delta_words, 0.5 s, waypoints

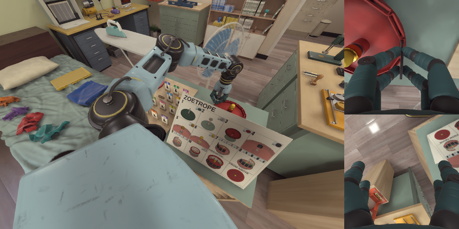R 423 268 -68, 0 100 0, -52 0 85, 112, tips 19 -66 131, 19 66 131, -19 66 131, -19 -66 131. L 269 505 476, 1 100 1, -87 1 49, 0, tips 18 7 130, 19 -7 131, -19 -8 130, -19 6 131. Base. Head 59 54. Camera 623, 0 81 59, 100 0 0

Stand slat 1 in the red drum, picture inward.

R right 0 L left 9 near 19 ccw 13 open 3t500504500i500497500m500497500r500503500 B500500500 E499500
